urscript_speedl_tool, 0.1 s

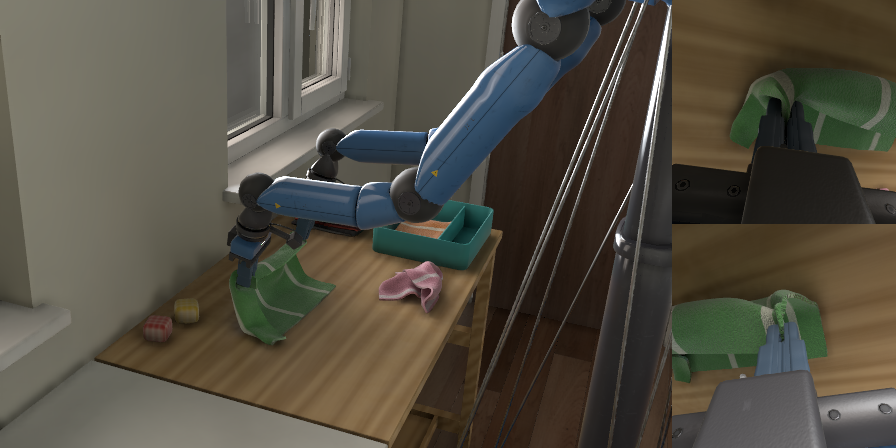R -47 743 1713, -28 96 -6, 49 19 85, 3. L -156 751 1484, -13 96 25, 36 -19 91, 7. Base. Camera 875, 2 39 92, 100 -4 0

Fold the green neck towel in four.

speedl(in_tool([0.025, 0.001, 0.034, 0.07, 0.02, -0.03]), a=5) # right
rq_move(255) # right
speedl(in_tool([0.033, -0.001, 0.029, 0.00, 0.00, 0.00]), a=5) # left
rq_move(244) # left
set_base([0.000, 0.000, 0.00])
